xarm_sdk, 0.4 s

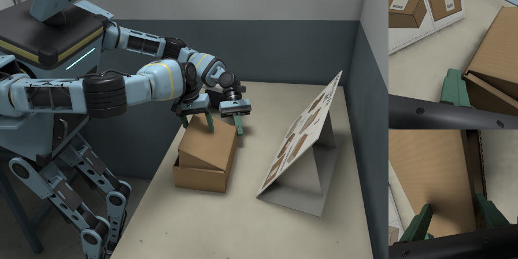R 527 23 126, 21 1 -98, -98 -2 -21, 73. L 648 121 60, 32 -76 -57, -92 -39 2, 0. Base. Camera 810 -891 771, -26 79 -56, 96 27 -8
right.set_servo_cartesian([526.8, 23.1, 125.6, -168.1, 0.0, -88.7])
right.set_gripper_position(564)
left.set_servo_cartesian([648.0, 120.7, 60.3, 178.3, -55.6, -65.4])
left.set_gripper_position(0)
base.move(0.0, 0.0, 0.0)

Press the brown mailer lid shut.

right.set_servo_cartesian([522.0, 22.3, 119.3, -168.6, -0.1, -88.7])
right.set_gripper_position(555)
left.set_servo_cartesian([648.3, 120.2, 60.4, 178.1, -55.6, -65.3])
base.move(0.2, 0.2, 0.0)
